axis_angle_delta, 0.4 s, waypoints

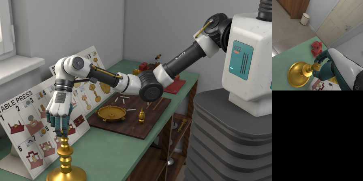R 571 -268 213, -1 0 -100, 54 84 0, 24, tips 14 28 124, 24 66 126, 6 67 125, -10 40 64, -21 39 58. Base. Camera 817 721 834, -42 -81 -41, -89 44 5

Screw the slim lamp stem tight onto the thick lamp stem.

position: 0.0 0.1 0.0; rotation: 0.00 -0.01 -1.00 48.7; gripper: 0.8; thumb: 0.2 1.3 -0.3; index: -0.2 -0.9 -0.2; middle: 0.0 -0.7 -0.2; ring: 0.0 0.0 -0.4; little: 0.1 0.0 -0.3
